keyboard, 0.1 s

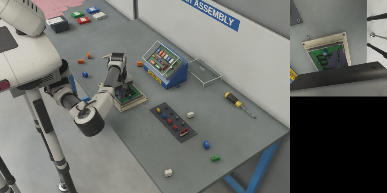R -132 984 1070, 0 100 -1, -84 0 -54, 8. Base. Camera 1044, -1 68 74, 100 1 0

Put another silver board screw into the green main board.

> a1 f3 x8
